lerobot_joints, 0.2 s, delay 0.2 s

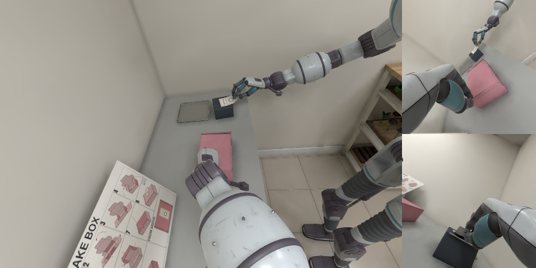R joints -20 52 5 99 25 24 26, 547 -510 903, 80 21 -56, 55 11 83, 0, tips 22 50 152, 30 65 154, 6 68 154. L joints 79 48 -91 103 92 -30 -41, 647 48 956, 24 -16 -96, -12 97 -19, 0, tips 21 -50 153, 26 -66 155, 8 -54 85. Torso joints 561. Base. Camera 515 432 1549, 21 -69 -69, -98 -14 -17
{"right_j1.pos": -20.3, "right_j2.pos": 51.6, "right_j3.pos": 5.5, "right_j4.pos": 98.7, "right_j5.pos": 25.3, "right_j6.pos": 24.1, "right_j7.pos": 25.6, "right_grip.pos": 0, "right_thumb_x.pos": 21.6, "right_thumb_y.pos": 49.8, "right_thumb_z.pos": 151.7, "right_index_x.pos": 29.9, "right_index_y.pos": 64.8, "right_index_z.pos": 154.1, "right_middle_x.pos": 6.0, "right_middle_y.pos": 67.8, "right_middle_z.pos": 153.6, "left_j1.pos": 78.7, "left_j2.pos": 47.8, "left_j3.pos": -91.0, "left_j4.pos": 103.0, "left_j5.pos": 92.3, "left_j6.pos": -30.3, "left_j7.pos": -41.3, "left_grip.pos": 0, "left_thumb_x.pos": 20.7, "left_thumb_y.pos": -49.9, "left_thumb_z.pos": 152.9, "left_index_x.pos": 26.1, "left_index_y.pos": -66.4, "left_index_z.pos": 155.3, "left_middle_x.pos": 8.5, "left_middle_y.pos": -54.4, "left_middle_z.pos": 85.2, "t1.pos": 561.0, "forward.pos": 0.0, "left.pos": 0.0, "turn_left.pos": 0.0}

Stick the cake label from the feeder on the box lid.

{"right_j1.pos": -30.9, "right_j2.pos": 53.3, "right_j3.pos": 16.1, "right_j4.pos": 106.9, "right_j5.pos": 27.4, "right_j6.pos": 21.4, "right_j7.pos": 26.8, "right_grip.pos": 0, "right_thumb_x.pos": 22.5, "right_thumb_y.pos": 58.0, "right_thumb_z.pos": 148.9, "right_index_x.pos": 29.4, "right_index_y.pos": 56.7, "right_index_z.pos": 151.0, "right_middle_x.pos": 6.2, "right_middle_y.pos": 64.3, "right_middle_z.pos": 152.0, "left_j1.pos": 78.7, "left_j2.pos": 47.8, "left_j3.pos": -91.1, "left_j4.pos": 103.1, "left_j5.pos": 92.2, "left_j6.pos": -30.3, "left_j7.pos": -41.2, "left_grip.pos": 0, "left_thumb_x.pos": 20.9, "left_thumb_y.pos": -52.7, "left_thumb_z.pos": 152.0, "left_index_x.pos": 26.3, "left_index_y.pos": -64.2, "left_index_z.pos": 155.2, "left_middle_x.pos": 8.5, "left_middle_y.pos": -54.4, "left_middle_z.pos": 85.3, "t1.pos": 561.3, "forward.pos": -0.1, "left.pos": 0.0, "turn_left.pos": 0.0}
